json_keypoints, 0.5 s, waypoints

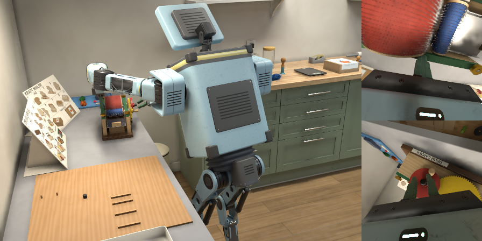R 627 153 930, 62 60 -51, -74 21 -64, 24. L 631 385 963, 0 0 -100, -96 28 0, 0. Base. Camera -1347 903 1620, 83 -43 -36, -48 -88 -4
{"right": {"points": [552.5, 81.2, 991.6, 642.8, 148.2, 944.3, 610.3, 157.4, 916.0]}, "left": {"points": [630.6, 385.2, 1082.9, 621.4, 387.8, 962.9, 640.6, 382.3, 962.9]}, "base": [0.0, 0.0, 0.000]}

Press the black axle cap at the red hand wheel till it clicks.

{"right": {"points": [558.0, 93.5, 990.9, 648.3, 160.3, 943.3, 615.9, 169.5, 915.1]}, "left": {"points": [630.5, 384.8, 1071.9, 621.1, 388.2, 951.9, 640.7, 382.8, 951.9]}, "base": [0.1, 0.0, -0.001]}
